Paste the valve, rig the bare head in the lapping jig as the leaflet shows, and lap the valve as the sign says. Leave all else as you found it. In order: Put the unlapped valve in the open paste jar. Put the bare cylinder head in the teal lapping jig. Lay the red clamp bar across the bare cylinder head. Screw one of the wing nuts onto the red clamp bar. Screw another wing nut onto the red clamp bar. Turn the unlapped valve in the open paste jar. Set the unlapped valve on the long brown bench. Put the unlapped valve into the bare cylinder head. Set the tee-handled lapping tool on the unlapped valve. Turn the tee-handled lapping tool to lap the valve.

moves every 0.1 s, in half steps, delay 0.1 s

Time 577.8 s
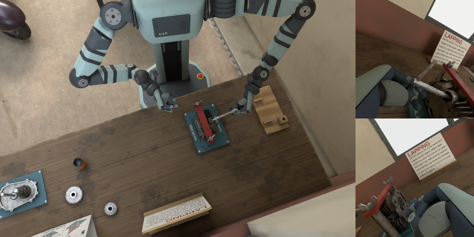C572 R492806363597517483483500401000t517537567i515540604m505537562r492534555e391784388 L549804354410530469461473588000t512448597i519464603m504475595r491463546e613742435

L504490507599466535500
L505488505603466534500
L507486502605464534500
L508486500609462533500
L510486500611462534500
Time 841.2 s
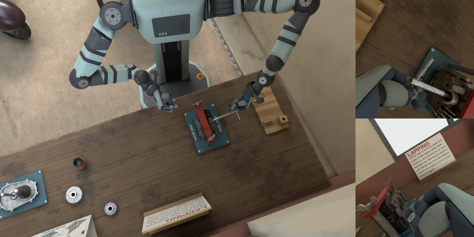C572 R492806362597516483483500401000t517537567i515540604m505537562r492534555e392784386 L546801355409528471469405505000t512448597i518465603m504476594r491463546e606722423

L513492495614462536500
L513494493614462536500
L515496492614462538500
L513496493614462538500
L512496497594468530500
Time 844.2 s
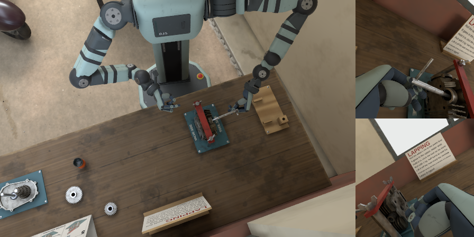C572 R492806363597517483483500401000t517537567i515540604m505537562r492534555e391784387 L548804355408528471460440569000t512448597i518465603m504476594r491463546e612736436

L507486502609464533500e464426429
L508488500611462534500
L510490498614462536500
L511490495614462536500
L513492493614462536500
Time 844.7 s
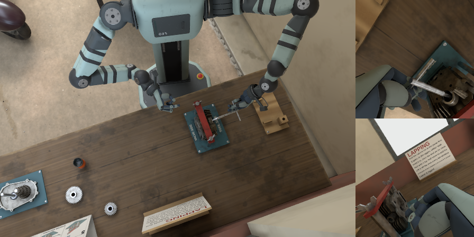C572 R492806363597516483483500401000t517537567i515540604m505537562r492534555e391784387 L546800355409528471479405476000t512448597i518465602m503476594r491463546e604720418

L513496493614462536500
L513496493614462536500
L513496493614462536500
L514496497592470529500
L513498503549482515500
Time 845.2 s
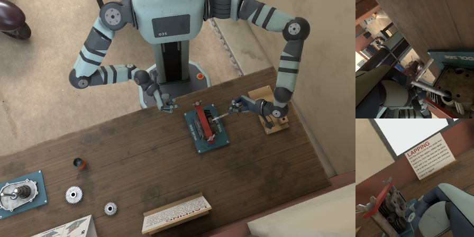C572 R492806362597517483483500401000t517537567i515540604m505537562r492534555e391784387 L546797351409528470521469407000t512448597i518465602m503476594r491463546e598733403

hold
L510500508502498501500
hold
hold
hold
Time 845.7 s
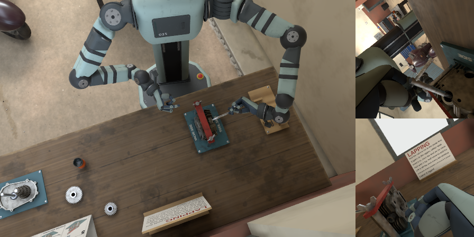C572 R492806362597517483483500401000t517537567i515540604m505537562r492534555e391784387 L546797351409528470529491405000t512448597i518465602m503476594r491463547e599739402

L506500517457512484500
L504500524412526470500
L505504528391532461500
L509510527390534461500
L512516524390534461500e520452565
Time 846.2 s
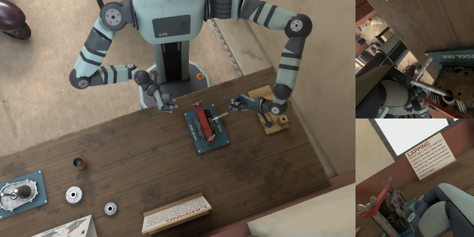C572 R492806362597517483483500401000t517537567i515540604m505537562r492534555e391784387 L545797353409527469510443418000t512448597i518465602m504476594r491463546e600726407

L513522519390534461500e528478571
L516524515389534459500e532504572
L519526510389532459500e537530575
L520526505392532463500e539558575
L521524501392532465500e537584575
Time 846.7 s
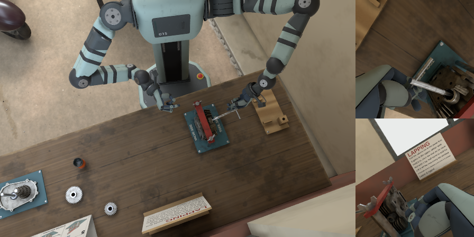C572 R492806363597516484483500401000t517537567i515540604m505537562r492534555e391784387 L546801356409528470469405506000t512448597i518465602m504476594r491463547e607722425

L519522495394530464500e532592570
L521520493397528466500
L520516491401526467500
L521512486404524468500
L521506486402526469500
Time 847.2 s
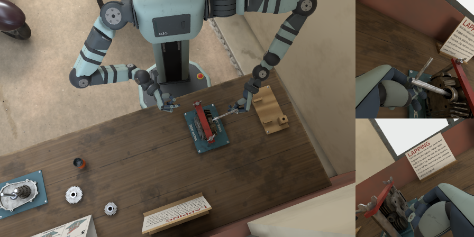C572 R492806363597517483483500401000t517537567i515540604m505537562r492534555e391784387 L548805354409529472462462584000t512448597i518465602m504476594r491463546e613741436

L517500487395530468500
L515494492420522476500
L509490504492500502500
L505488513559478522500
L503488520588470532500
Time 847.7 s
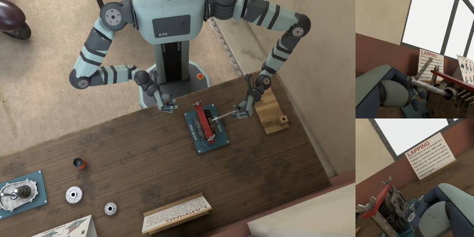C572 R492806362597517483483500401000t517537567i515540604m505537562r492534555e391784387 L549806351409530471477524594000t512448597i518465603m504476594r491463546e610749423

L502490516593468533500e514460581
L503492512595468534500
L502492510602468537500
L504490507606466536500
L505486503607464533500
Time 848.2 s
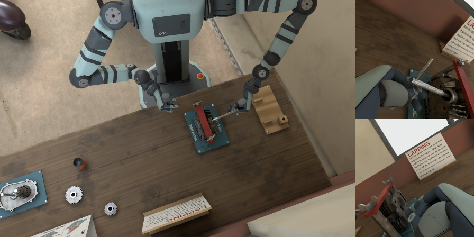C572 R492806363597517483483500401000t517537567i515540604m505537562r492534555e391784387 L548804355409528471460441570000t512448597i518465603m504476594r491463546e613737436

L507486502609462533500
L508488500611462534500
L510490498612462536500
L511490495612462536500
L511492493614462536500
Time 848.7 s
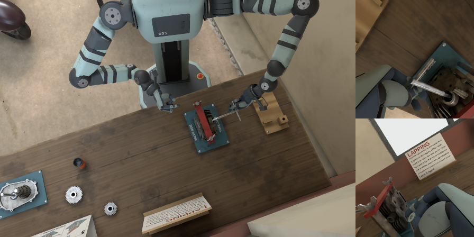C572 R492806363597516483483500401000t517537567i515540604m505537562r492534555e391784387 L546800355409528471478405479000t512448597i518465602m503476594r491463546e604720418

L513496493614462536500
L513496493614462536500
L513496493614462538500
L512496499576474524500
L507498513491500496500
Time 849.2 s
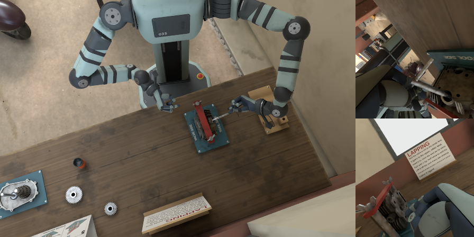C572 R492806362597517483483500401000t517537567i515540604m505537562r492534555e391784387 L546797352409528470520467408000t512448597i518465602m503476594r491463546e598732403

L502500526421522474500
L503506530394532464500
L509514527390534461500
L514518521390534461500e523462568
L515522517390534461500e531490575
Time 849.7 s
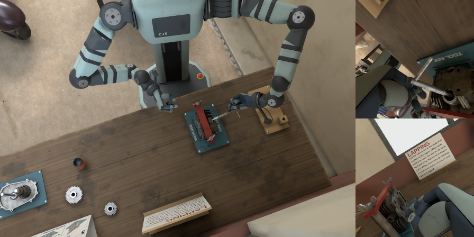C572 R492806362597516483483500401000t517537567i515540604m505537562r492534555e391784387 L545798355409527470498423437000t512448597i518465602m504476594r491463547e601722411

L517524512390534461500e535516574
L518526508390532461500e540542577
L519526503390530463500e539568575
L520524499392530465500e538588577
L521520495396530464500e526592562
